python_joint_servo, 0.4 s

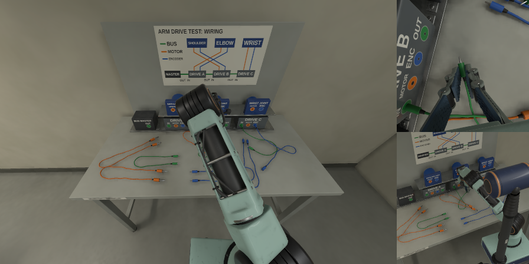R joints -32 57 -38 77 20 46 54, 668 30 43, 17 -26 -95, -83 -55 0, 12. Torso joints 322. Base. Camera 3 139 664, 74 3 -67, 4 -100 0
arm.servo_j([-0.565, 0.999, -0.670, 1.345, 0.356, 0.810, 0.948])
arm.gripper.move(0.012)
torso.move(0.322)
base.move(0.000, 0.000, 0.000)

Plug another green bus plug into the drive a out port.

arm.servo_j([-0.614, 0.858, -0.590, 1.351, 0.277, 0.859, 0.722])
arm.gripper.move(0.000)
